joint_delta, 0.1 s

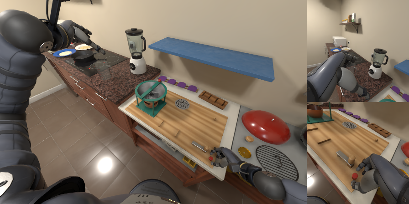R joints 61 89 -115 134 -9 -32 115, 334 -270 887, 3 38 -93, 100 -9 0, 19, tips 15 23 124, 15 70 125, 6 43 74, -10 40 66, -22 39 60. L joints 64 61 -22 129 39 -95 94, 537 318 1350, 72 -28 -63, -59 -73 -34, 96, tips 15 12 123, 21 -106 124, 4 -106 125, -13 -107 122, -28 -104 102. Torso joints 772. Base. Camera 129 13 1483, 68 11 -73, 17 -99 0

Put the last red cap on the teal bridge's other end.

R497495499496493498507500t500500500i500500500m500500500r500500500l500500500 B500500500
